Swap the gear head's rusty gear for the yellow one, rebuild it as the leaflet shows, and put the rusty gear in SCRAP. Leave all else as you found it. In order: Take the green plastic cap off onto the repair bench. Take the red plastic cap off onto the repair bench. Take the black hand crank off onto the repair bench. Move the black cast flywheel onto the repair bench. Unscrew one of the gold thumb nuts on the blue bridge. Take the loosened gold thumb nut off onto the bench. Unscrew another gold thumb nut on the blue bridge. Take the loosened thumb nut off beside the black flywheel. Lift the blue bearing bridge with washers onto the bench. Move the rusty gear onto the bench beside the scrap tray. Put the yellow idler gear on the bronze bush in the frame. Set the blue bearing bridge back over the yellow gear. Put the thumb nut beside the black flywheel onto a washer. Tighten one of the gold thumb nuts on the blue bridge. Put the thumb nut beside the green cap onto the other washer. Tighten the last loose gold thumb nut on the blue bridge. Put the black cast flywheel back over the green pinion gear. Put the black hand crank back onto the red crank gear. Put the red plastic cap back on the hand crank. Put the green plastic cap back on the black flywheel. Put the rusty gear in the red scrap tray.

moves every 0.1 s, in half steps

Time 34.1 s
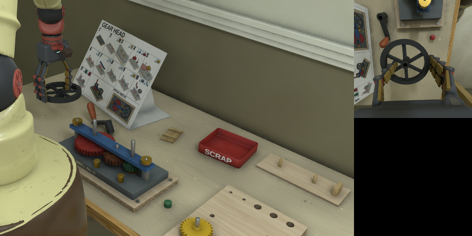C529 R412671591500600498436499424093e415526519

R477570526
R487562515
R495554505
R498542500
R500532498
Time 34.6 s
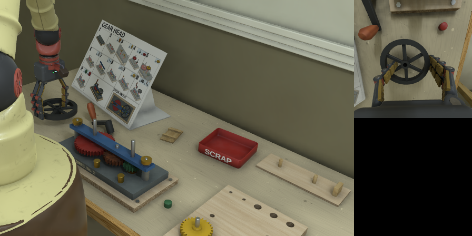C529 R408689596500600499436499424093e413540527

R502518500
R502506498
R501500496e498516519
Re498514517
hold
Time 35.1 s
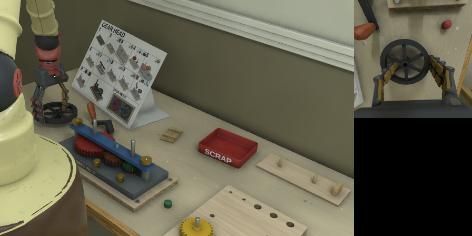C529 R408692596500600500436500424093e412543529

hold
R501506496500500500518
R501504496
hold
R501502496
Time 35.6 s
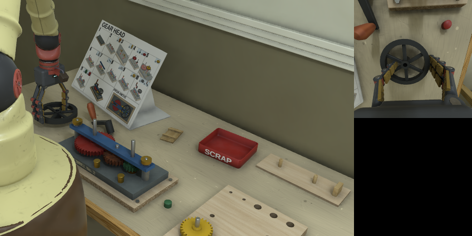C529 R408692596500600500436500424095e412543529

R501500496
hold
R501486496
R501478496
R500460498
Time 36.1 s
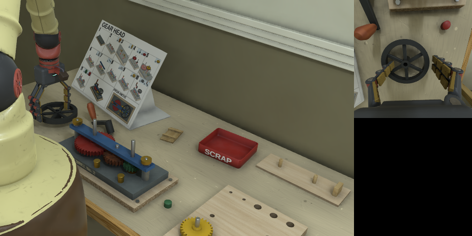C529 R408690596500600500436500424112e412541528

R499446496
R500446498
R502462498
R502480498
hold
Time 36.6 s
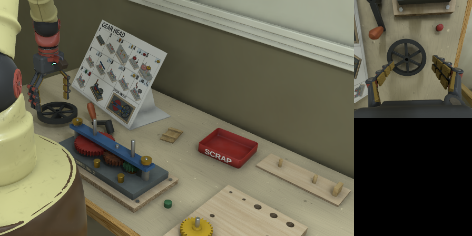C529 R408681596500600500436500424112e413535525

hold
R506492490500504500460
R516484480500510500460
R531472466500520500460
R541462456500530500500
